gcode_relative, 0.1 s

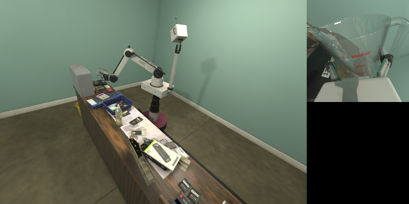R 383 -777 149, -36 -93 -10, -50 10 86, 118. Base. Camera 1403 967 902, -69 -49 -53, -63 77 10

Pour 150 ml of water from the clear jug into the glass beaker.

G91 G1 X0.0 Y0.0 Z0.0 A0.0 B0.0 C0.0 S86.4
